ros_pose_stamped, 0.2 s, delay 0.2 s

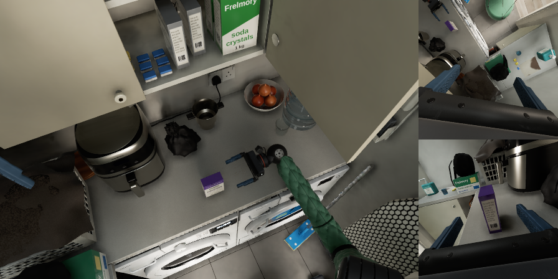R 505 -558 1011, 71 70 -11, 70 -71 0, 110. L 638 -74 1791, 0 0 -100, 0 100 0, 110. Camera 350 -119 2088, 26 -45 -86, -92 -39 -7
right_pose: {position: {x: 0.5053, y: -0.5575, z: 1.0108}, orientation: {x: -0.688, y: -0.281, z: -0.619, w: 0.253}}
right_gripper: {position: 0.1100}
left_pose: {position: {x: 0.6377, y: -0.0739, z: 1.7913}, orientation: {x: 0.000, y: -1.000, z: -0.001, w: 0.001}}
left_gripper: {position: 0.1100}

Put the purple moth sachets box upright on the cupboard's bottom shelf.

right_pose: {position: {x: 0.5526, y: -0.5154, z: 0.9994}, orientation: {x: -0.687, y: -0.284, z: -0.617, w: 0.257}}
right_gripper: {position: 0.0602}
left_pose: {position: {x: 0.6386, y: -0.0738, z: 1.7910}, orientation: {x: 0.000, y: -1.000, z: 0.000, w: 0.001}}
